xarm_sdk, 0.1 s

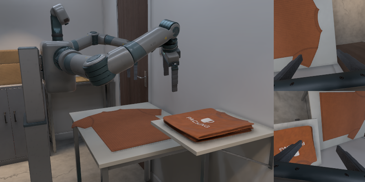R 487 -565 1198, 25 33 -91, 22 89 39, 128. L 649 280 1074, 0 0 -100, 0 100 0, 128. Base. Camera -120 -1531 1411, 40 89 -23, 91 -41 -1
right.set_servo_cartesian([486.6, -564.6, 1197.5, 156.8, 8.5, 162.6])
right.set_gripper_position(850)
left.set_servo_cartesian([648.5, 280.0, 1073.9, 179.9, -0.1, -179.9])
left.set_gripper_position(850)
base.move(0.0, 0.0, 0.0)

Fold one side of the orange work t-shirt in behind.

right.set_servo_cartesian([525.1, -525.6, 1143.1, 155.5, 4.6, 163.9])
left.set_servo_cartesian([648.4, 280.1, 1074.2, 180.0, 0.0, -179.9])
